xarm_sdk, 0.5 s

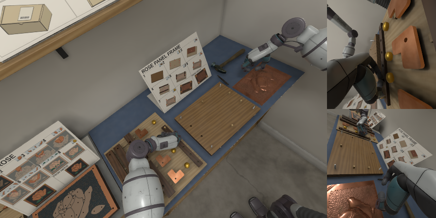R 685 -345 908, 0 0 -100, 52 85 0, 12, tips 25 36 133, 26 81 135, 8 55 93. L 666 232 830, 61 -46 -65, 60 80 0, 0, tips 24 -44 133, 28 -68 136, 9 -55 79. Base. Camera 341 328 1607, 52 -16 -84, -52 -84 -16
right.set_servo_cartesian([684.8, -345.3, 908.1, 179.9, 0.1, 148.3])
right.set_gripper_position(84)
right.move_thumb(24.6, 35.5, 133.0)
right.move_index(26.2, 80.8, 135.0)
right.move_middle(8.4, 54.5, 93.0)
left.set_servo_cartesian([665.6, 232.3, 830.3, 179.9, 49.8, 143.1])
left.set_gripper_position(0)
left.move_thumb(24.1, -44.4, 133.2)
left.move_index(27.8, -68.2, 136.2)
left.move_middle(9.0, -55.3, 78.7)
base.move(0.0, 0.0, 0.0)

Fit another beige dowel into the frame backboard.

right.set_servo_cartesian([685.1, -345.2, 907.9, 179.9, 0.1, 148.3])
right.set_gripper_position(83)
right.move_thumb(24.7, 36.0, 132.5)
right.move_index(26.3, 81.0, 135.3)
right.move_middle(9.1, 54.6, 92.7)
left.set_servo_cartesian([665.7, 231.7, 853.1, 179.8, 49.8, 143.1])
left.move_thumb(24.3, -48.0, 132.1)
left.move_index(28.6, -63.3, 133.6)
left.move_middle(9.0, -54.8, 79.2)
base.move(-0.1, 0.1, 0.0)
